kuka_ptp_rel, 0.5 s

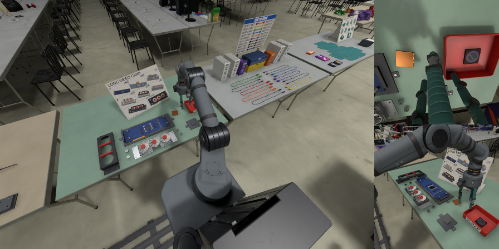R joints 34 -23 62 57 -23 73 -68, 665 -189 78, -3 -3 -100, 62 -79 1, 70. Torso joints 774. Base. Camera 5 134 799, 53 -28 -81, -46 -89 0

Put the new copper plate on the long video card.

PTP_REL {A1 -1.61, A2 -8.93, A3 -2.79, A4 8.52, A5 -0.22, A6 -7.28, A7 -17.20}
